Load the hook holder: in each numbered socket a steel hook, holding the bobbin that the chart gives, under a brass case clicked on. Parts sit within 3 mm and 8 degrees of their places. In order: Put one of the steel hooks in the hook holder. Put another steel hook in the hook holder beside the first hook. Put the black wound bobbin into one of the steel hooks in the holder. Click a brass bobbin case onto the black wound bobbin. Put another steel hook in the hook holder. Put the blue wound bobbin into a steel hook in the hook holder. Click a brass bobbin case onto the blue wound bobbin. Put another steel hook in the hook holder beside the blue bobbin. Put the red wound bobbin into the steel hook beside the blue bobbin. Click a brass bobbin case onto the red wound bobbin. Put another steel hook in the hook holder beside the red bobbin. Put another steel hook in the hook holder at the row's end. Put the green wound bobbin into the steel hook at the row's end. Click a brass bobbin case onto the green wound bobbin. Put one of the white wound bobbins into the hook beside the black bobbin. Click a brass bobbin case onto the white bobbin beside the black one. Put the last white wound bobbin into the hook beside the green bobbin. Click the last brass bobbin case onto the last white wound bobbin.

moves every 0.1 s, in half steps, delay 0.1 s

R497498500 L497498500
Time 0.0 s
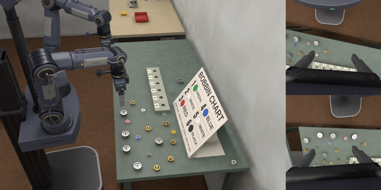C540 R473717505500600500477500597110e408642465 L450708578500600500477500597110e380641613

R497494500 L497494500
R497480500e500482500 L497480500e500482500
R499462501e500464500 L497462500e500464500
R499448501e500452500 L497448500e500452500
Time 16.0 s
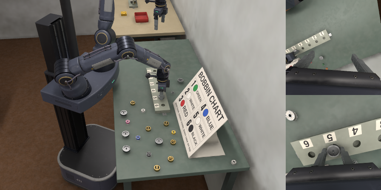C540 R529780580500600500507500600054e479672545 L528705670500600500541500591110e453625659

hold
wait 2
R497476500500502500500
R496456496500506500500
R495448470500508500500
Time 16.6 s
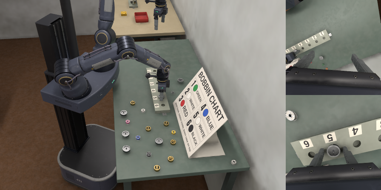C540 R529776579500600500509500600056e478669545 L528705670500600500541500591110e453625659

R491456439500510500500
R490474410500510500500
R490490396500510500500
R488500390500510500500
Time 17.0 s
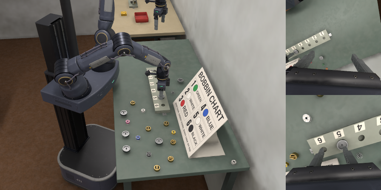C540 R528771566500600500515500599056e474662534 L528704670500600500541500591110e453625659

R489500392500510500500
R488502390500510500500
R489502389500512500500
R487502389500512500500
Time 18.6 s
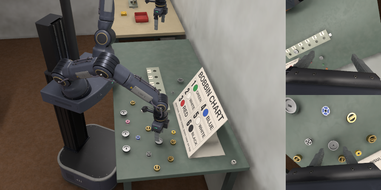C540 R522773492500600501540499592056e461664496 L528704670500600500541500591110e453625659

hold
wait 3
R497500503
hold
R497498500
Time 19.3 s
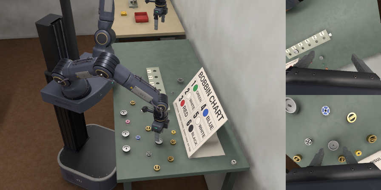C540 R522773493500600500540500592056e461664496 L528704670500600500541500591110e453625659

hold
R499502499
R500518500
R499538501
R497546500
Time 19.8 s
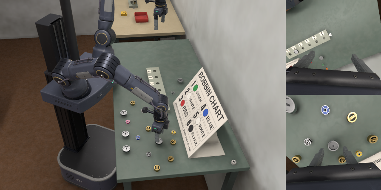C540 R522777493500600500540500592056e463667496 L528704670500600500541500591110e453625659

R497542500
R499528499
R499516499
R497508500
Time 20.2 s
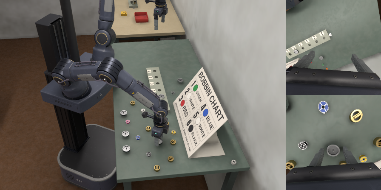C540 R522784492500600500540500592056e465671496 L528704670500600500541500591110e453625659

hold
hold
R499498499500500500460
R499498499500500500460
R497498500500500500460
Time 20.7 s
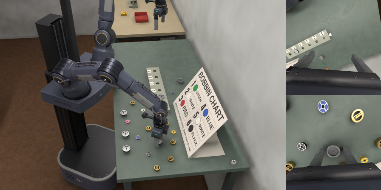C540 R522784492500600500540500592056e465671496 L528704670500600500541500591110e453625659

hold
hold
R500500500499500499460
hold
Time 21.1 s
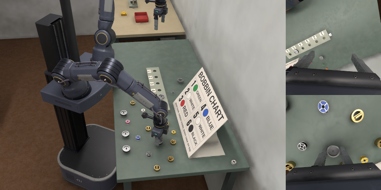C540 R522784493500600500540500592039e465671496 L528704670500600500541500591110e453625659

hold
hold
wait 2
R497478500500498500500
R497456503500494500500
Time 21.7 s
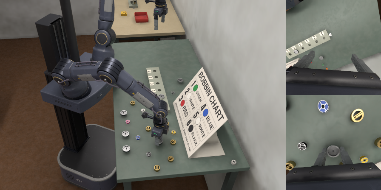C540 R522783492500600500540500592039e465670496 L528705670500600500541500591110e453625659

R501436516500492500500
R502430533500490500500
R508442563500488500500
R509462588500488500500
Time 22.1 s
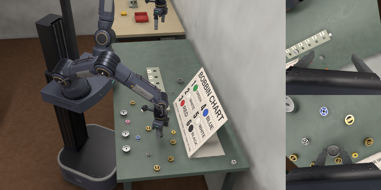C540 R523770499500600500533500594039e462662499 L528704670500600500541500591110e453625659

R512484604500488500500
R512494604500488500500
R512498604501488501500
R510498604501488501500
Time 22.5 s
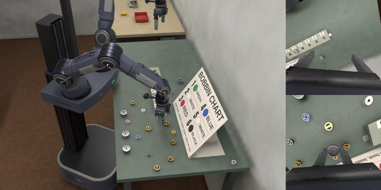C540 R526768520500600500525500597039e466659510 L528704670500600500541500591110e453625659

R511498605501488499500
R512498604501488499500e523508549
R512496604500488500500e524510551
R513498601500488500500
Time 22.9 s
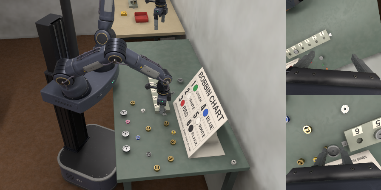C540 R528768542500600500517500599039e471661521 L528704670500600500541500591110e453625659

R509498594501488499500
R508498584501488499500
R505498560500490500500
R505498541500492500500
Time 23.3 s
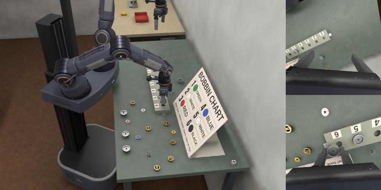C540 R531768559500600500508500600039e474663531 L528705670500600500541500591110e453625659

R502498520
hold
hold
R496498498
hold
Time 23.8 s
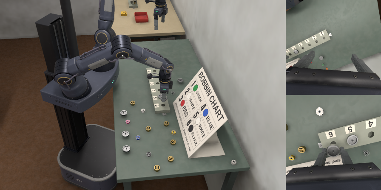C540 R531768562500600500507500600039e475663532 L528705670500600500541500591110e453625659

hold
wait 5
R497518500
R497536500
R496542498
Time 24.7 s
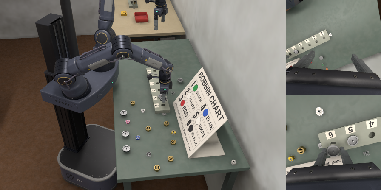C540 R531772562499600500507500600039e476665533 L528705670500600500541500591110e453625659

R499532499
R499524499
R499518499
R497518497
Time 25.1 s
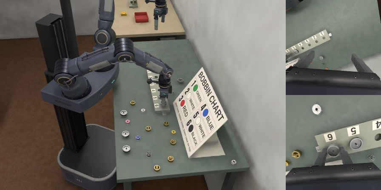C540 R531778562500600500507500600039e478669533 L528705670500600500541500591110e453625659

R497516497
R499508499
hold
hold
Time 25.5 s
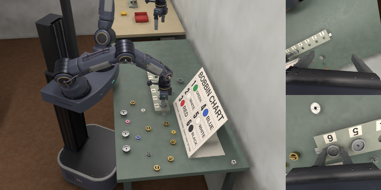C540 R531780562500600500507500600039e479670534 L528705670500600500541500591110e453625659

R497500500499500499512
hold
hold
hold
hold
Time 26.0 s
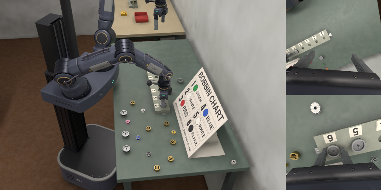C540 R531780562500600500507500600050e478670534 L528705670500600500541500591110e453625659

hold
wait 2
R497476500500502500500
R498454494500506500500
R490446468501508499500
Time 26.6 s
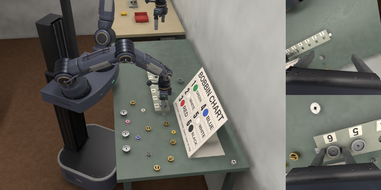C540 R531776561500600500508500600051e477667534 L528705670500600500541500591110e453625659

R480458438500510500490
R475476409500510500500
R472490394500510500500e473480430
R469500391501510501500
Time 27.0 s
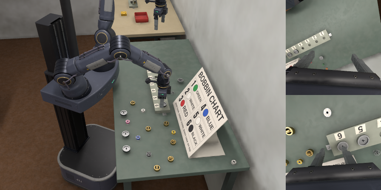C540 R528771548501600500514500599049e472661523 L528704670500600500541500591110e453625659

R468500386500512500500
R468502389500510500500
R468502389500510500500
R470504388500510500500
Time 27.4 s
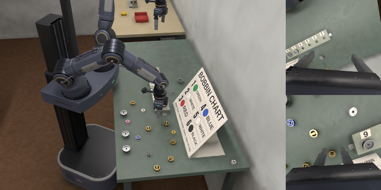C540 R521771525500600500521500598041e465658509 L528704670500600500541500591110e453625659

R470502388500512500500
R468502389499512501500
R470502388499510501500
R470502388500510500500
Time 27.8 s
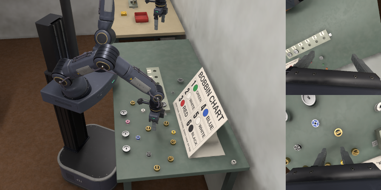C540 R516772503500600500529500596041e459659498 L528704670500600500541500591110e453625659

R471502392500510500500
R472502399500512500500
R477502414500510500500
R481500434499508499500
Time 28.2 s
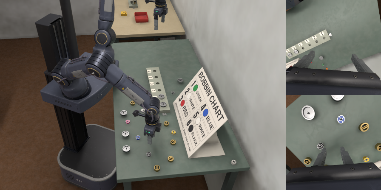C540 R510773479500600500537500593041e453661489 L528704670500600500541500591110e453625659

R487500455499508499500
R491500478
hold
hold
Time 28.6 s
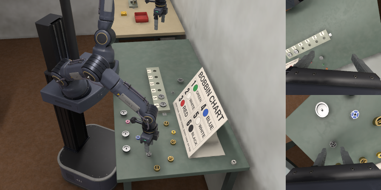C540 R508773473500600500540500592041e451662487 L528704670500600500541500591110e453625659

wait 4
R500498503
Re498506494
hold
hold
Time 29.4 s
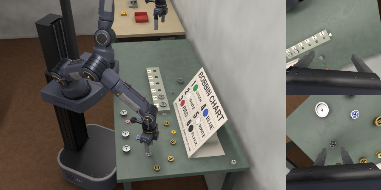C540 R508773474500600500540500592041e451662486 L528705670500600500541500591110e453625659

R499524499
R497548497
R496556498
R497544500
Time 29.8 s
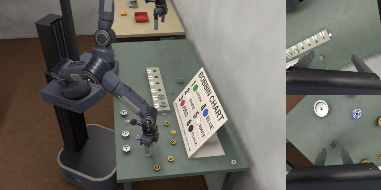C540 R508779473500600500540500592041e453667485 L528704670500600500541500591110e453625659

R499530501
R497518500
R499508499
hold
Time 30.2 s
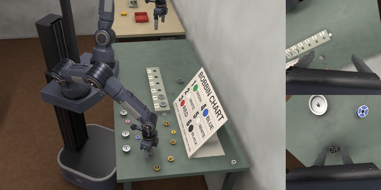C540 R508785473500600500540500592041e455670485 L528704670500600500541500591110e453625659

hold
R499498501500500500460
hold
hold
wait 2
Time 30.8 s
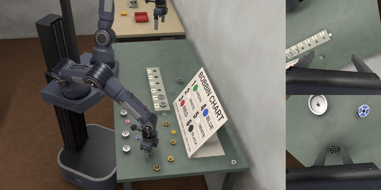C540 R508785473500600500540500592031e455670485 L528704670500600500541500591110e453625659

hold
hold
hold
R497476500500498500500
R498452504500494500500
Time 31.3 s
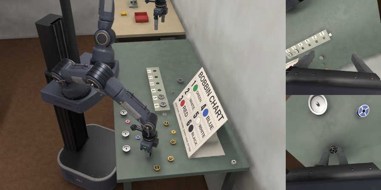C540 R508784473500600500540500592023e455669485 L528704670500600500541500591110e453625659

R503430521500492500500
R509430546500490500500
R520446576500490500500
R525470601500490500500
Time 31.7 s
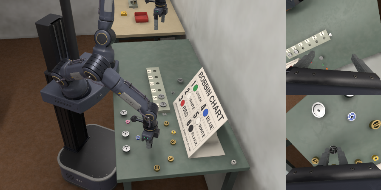C540 R510771481500600500534500594023e452660490 L528704670500600500541500591110e453625659

R529488614500488500500
R528496612500488500500
R527500615501490501500
R526500613501490501500
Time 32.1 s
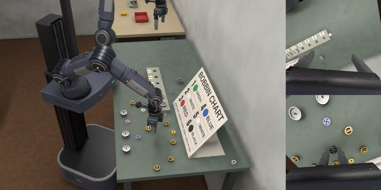C540 R516770504500600499526501596023e459657501 L528704670500600500541500591110e453625659

R527498618501490499500
R527498615501490499500
R527498615501490499500e535512554
R528500612500490500500e535516557
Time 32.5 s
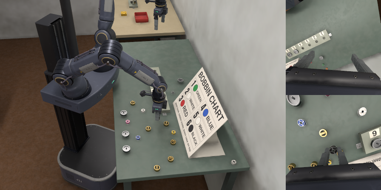C540 R522770528500600500519500598023e466658513 L528704670500600500541500591110e453625659

R529500614500488500500e535518563
R528498612500488500500e532520566
R525498603501490499500e528520561
R522498590501490499500e524520554
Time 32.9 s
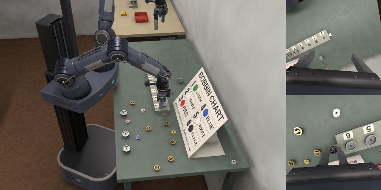C540 R528770551500600500512500599023e473662526 L528705670500600500541500591110e453625659

R516498569501490499500e517518541
R510498547e511514528
R503498521500496500500
hold
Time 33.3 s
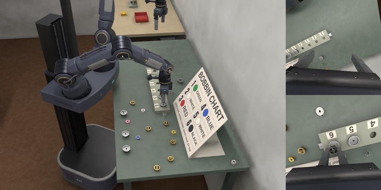C540 R531770562500600500506500600023e475664532 L528705670500600500541500591110e453625659

R497500500
hold
hold
hold
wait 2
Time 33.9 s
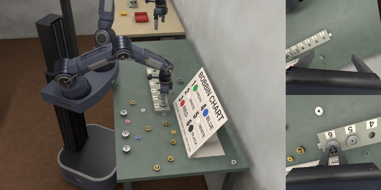C540 R531770562500600500506500600023e475665532 L528705670500600500541500591110e453625659

R497498497
hold
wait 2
R496510498
R496520498
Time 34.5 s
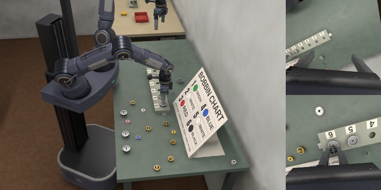C540 R531770562500600500506500600023e476665532 L528704670500600500541500591110e453625659

R497524497
R499522499
R499518499
R499516499
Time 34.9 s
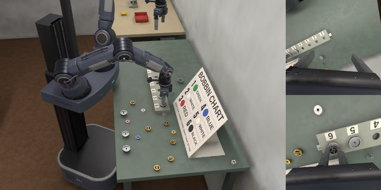C540 R531775562499600500506500600023e477668533 L528705670500600500541500591110e453625659

R499514499
R499512499
hold
hold
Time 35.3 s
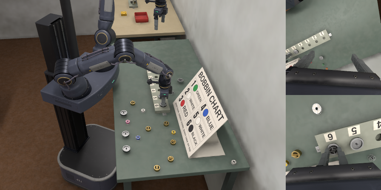C540 R531778561500600500506500600023e478669533 L528705670500600500541500591110e453625659

R496498498
hold
R497498500499500499512
hold
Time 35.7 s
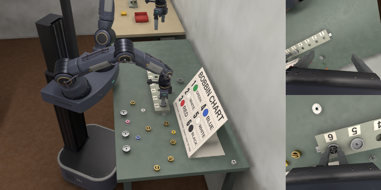C540 R531778561500600500506500600023e478669533 L528705670500600500541500591110e453625659

hold
hold
hold
hold
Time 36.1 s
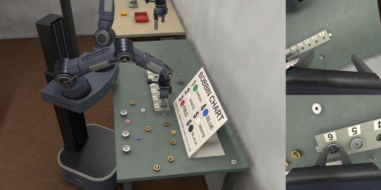C540 R531778562500600499506501600035e478669533 L528705670500600500541500591110e453625659

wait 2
R499492499500492500500
R499482499500480500500
R497470497500470500500
R496466496500464500487
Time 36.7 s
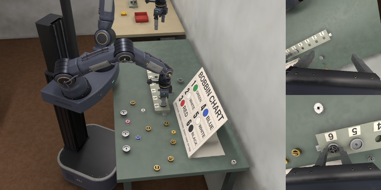C540 R531776561500600499497501600035e477668532 L528705670500600500541500591110e453625659

R498472483500460500500
R499482469500460500500
R502490460500460500500
R501496456500460500500
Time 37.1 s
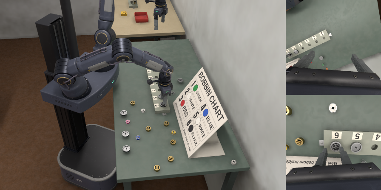C540 R531771557500600500470501595028e475666526 L528705670500600500541500591110e453625659

R501500456500460500500
R500500457500462500500
R501500456500460500500
R501500456500460500500
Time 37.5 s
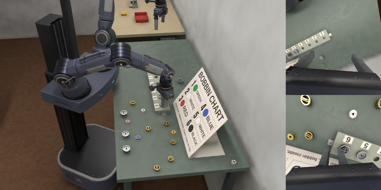C540 R532771549500600500445500583022e474667519 L528705670500600500541500591110e453625659

R501500456500460500500
R501500456500460500500
R501502456500462500500
R501502456500460500500
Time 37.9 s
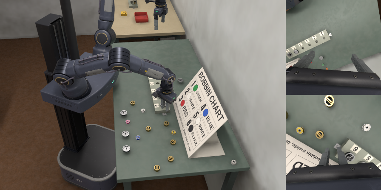C540 R533771538500600500421500561022e473669512 L528705670500600500541500591110e453625659

R501502459500460500500
R500502457500460500500e492516464
R501502459500460500500e491516465
R501500465501462499500e492512473
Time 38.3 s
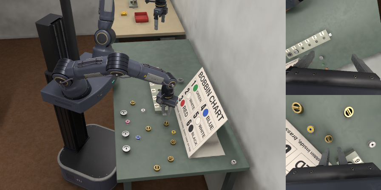C540 R533772531500600500408500540022e471672505 L528704670500600500541500591110e453625659

R500500476500468500500e494510481
R498498483499474499500
R498500491
hold
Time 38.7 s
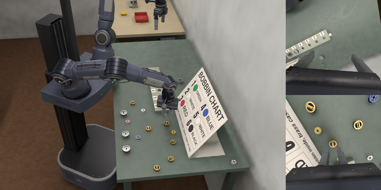C540 R534772526500600500402500519022e470673502 L528704670500600500541500591110e453625659

R499498499500500500500
hold
hold
R497518500500498500500
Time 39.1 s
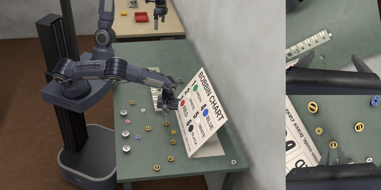C540 R534772526500600500402500518022e470673502 L528705670500600500541500591110e453625659

R499538499500496500500
R499548499
R500540500
R497528500
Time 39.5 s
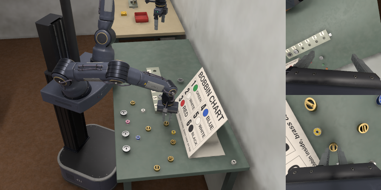C540 R534781526500600500401500516022e473679503 L528705670500600500541500591110e453625659

R497518500
hold
R497502500
hold
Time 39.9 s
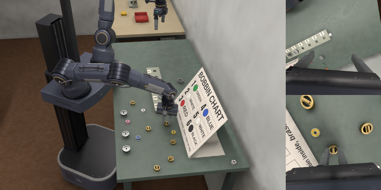C540 R534783526500600500401500516022e473680503 L528704670500600500541500591110e453625659

R499498499500500500478
hold
R497498500
hold
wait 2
